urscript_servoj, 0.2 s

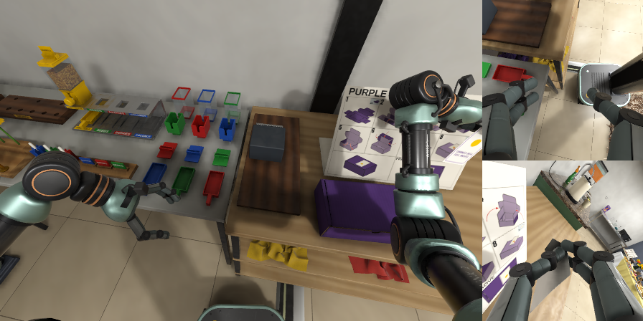R joints 38 23 92 -54 -108 96, 545 -589 1068, -11 -93 -35, -67 -19 72, 0, tips 0 -5 144, 12 6 147, -12 3 145. L joints -3 54 138 86 -85 43, 372 184 930, 4 -59 -80, -100 0 -6, 71, tips 0 45 145, 12 -44 147, -12 -43 147. Torso joints 651. Base. Head 1 50. Camera 168 0 1409, 62 1 -78, 2 -100 0
servoj([0.6560, 0.3988, 1.5989, -0.9458, -1.8823, 1.6758]) # right
rq_move(255) # right
set_thumb([0.000, -0.005, 0.144]) # right
set_index([0.012, 0.006, 0.147]) # right
set_middle([-0.012, 0.003, 0.145]) # right
servoj([-0.0558, 0.9449, 2.4067, 1.4990, -1.4849, 0.7524]) # left
rq_move(110) # left
set_thumb([0.000, 0.045, 0.145]) # left
set_index([0.012, -0.044, 0.147]) # left
set_middle([-0.012, -0.043, 0.147]) # left
set_torso([0.651])
set_base([0.000, 0.000, 0.0000])
set_head([0.0169, 0.8715])

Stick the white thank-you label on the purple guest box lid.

servoj([0.6275, 0.4640, 1.5910, -0.8549, -1.8797, 1.7166]) # right
set_thumb([0.000, -0.001, 0.143]) # right
set_index([0.012, 0.000, 0.144]) # right
set_middle([-0.012, 0.000, 0.144]) # right
servoj([-0.0219, 0.7995, 2.4605, 1.4064, -1.6365, 0.8029]) # left
rq_move(111) # left
set_base([-0.022, -0.063, -0.0107])
